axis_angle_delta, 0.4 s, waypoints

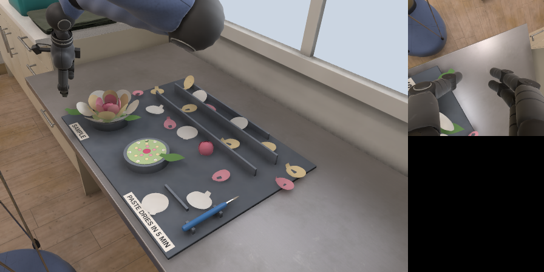R 493 27 88, 11 36 -93, 69 64 33, 58, tips 0 -41 176, 15 39 178, -15 39 178. Base. Camera -132 -900 634, 69 41 -60, 53 -85 3

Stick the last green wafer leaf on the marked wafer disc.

position: 1.5 0.7 -2.6; rotation: -0.92 0.33 -0.21 19.4; gripper: 5.9; thumb: 0.0 -0.1 0.0; index: 0.0 0.0 0.0; middle: 0.0 0.1 0.0
base: 0.0 0.0 0.0
